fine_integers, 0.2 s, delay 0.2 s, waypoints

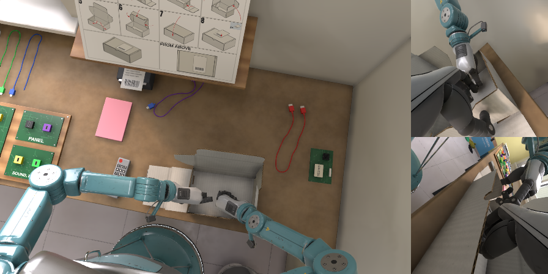R 377 -274 16, 37 -7 -93, 19 98 0, 0, tips 11 39 122, 22 45 121, 4 49 125. L 355 -166 47, 3 -20 -98, -11 97 -20, 27, tips 16 -17 107, 16 -76 107, 6 -44 74. Base. Camera 292 -204 1286, 22 3 -98, 14 -99 0
37690,-27411,1631,2596,27418,-504,0,1127,3886,12212,2155,4501,12121,434,4937,12492,35454,-16554,4683,-1764,31043,-3197,2730,1578,-1749,10662,1618,-7578,10746,615,-4380,7406,0,0,0

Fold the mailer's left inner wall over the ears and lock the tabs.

37631,-27870,645,2631,27466,-578,0,1245,4089,12107,2322,5463,12588,438,4876,12459,35166,-14575,8683,-1943,31058,-3210,2672,1580,-1751,10663,1605,-7590,10749,616,-4380,7416,14,50,-1
